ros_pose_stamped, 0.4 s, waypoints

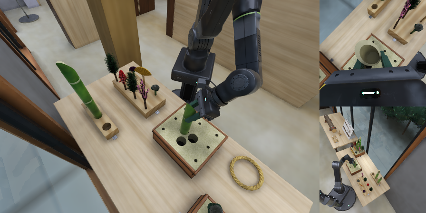R 557 47 254, 16 -55 -82, -96 -28 0, 43. Camera 880 38 736, -55 -19 -82, -33 95 0
pose: {position: {x: 0.5569, y: 0.0473, z: 0.2538}, orientation: {x: 0.763, y: -0.571, z: 0.242, w: 0.180}}
gripper: {position: 0.0431}

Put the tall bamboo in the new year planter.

pose: {position: {x: 0.5555, y: 0.0534, z: 0.2626}, orientation: {x: 0.763, y: -0.571, z: 0.243, w: 0.180}}
gripper: {position: 0.0541}
